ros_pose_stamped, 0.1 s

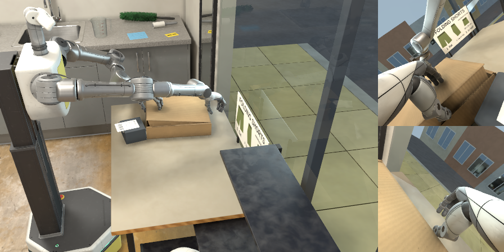R 886 -12 65, 14 4 -99, 96 26 14, 32, tips 15 26 134, 25 75 136, 7 75 135, -12 76 131. L 542 17 106, 30 -11 -95, -89 32 -31, 68, tips 11 -7 134, 25 -91 135, 6 -93 135, -11 -85 131. Base. Camera 351 -1647 1139, 19 80 -57, 97 -23 0
right_pose: {position: {x: 0.8859, y: -0.0119, z: 0.0648}, orientation: {x: 0.605, y: 0.793, z: 0.056, w: 0.042}}
right_gripper: {position: 0.0323}
right_thumb: {thumb_x: 0.0146, thumb_y: 0.0264, thumb_z: 0.1338}
right_index: {index_x: 0.0251, index_y: 0.0749, index_z: 0.1358}
right_middle: {middle_x: 0.0066, middle_y: 0.0749, middle_z: 0.1352}
right_ring: {ring_x: -0.0116, ring_y: 0.0757, ring_z: 0.1313}
left_pose: {position: {x: 0.5422, y: 0.0172, z: 0.1064}, orientation: {x: -0.567, y: 0.808, z: -0.130, w: 0.092}}
left_gripper: {position: 0.0685}
left_thumb: {thumb_x: 0.0114, thumb_y: -0.0070, thumb_z: 0.1341}
left_index: {index_x: 0.0247, index_y: -0.0906, index_z: 0.1354}
left_middle: {middle_x: 0.0058, middle_y: -0.0927, middle_z: 0.1351}
left_ring: {ring_x: -0.0115, ring_y: -0.0849, ring_z: 0.1315}
base: {forward: 0.0000, left: 0.0000, turn_left: 0.000}

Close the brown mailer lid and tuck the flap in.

right_pose: {position: {x: 0.8861, y: -0.0117, z: 0.0641}, orientation: {x: 0.606, y: 0.792, z: 0.056, w: 0.043}}
right_gripper: {position: 0.0327}
right_thumb: {thumb_x: 0.0146, thumb_y: 0.0264, thumb_z: 0.1348}
right_index: {index_x: 0.0251, index_y: 0.0754, index_z: 0.1356}
right_middle: {middle_x: 0.0068, middle_y: 0.0757, middle_z: 0.1351}
left_pose: {position: {x: 0.5418, y: 0.0170, z: 0.1034}, orientation: {x: -0.569, y: 0.811, z: -0.111, w: 0.080}}
left_gripper: {position: 0.0533}
left_thumb: {thumb_x: 0.0124, thumb_y: -0.0234, thumb_z: 0.1330}
left_index: {index_x: 0.0248, index_y: -0.0826, index_z: 0.1353}
left_middle: {middle_x: 0.0060, middle_y: -0.0857, middle_z: 0.1350}
left_ring: {ring_x: -0.0115, ring_y: -0.0847, ring_z: 0.1314}
base: {forward: 0.0002, left: -0.0002, turn_left: 0.000}
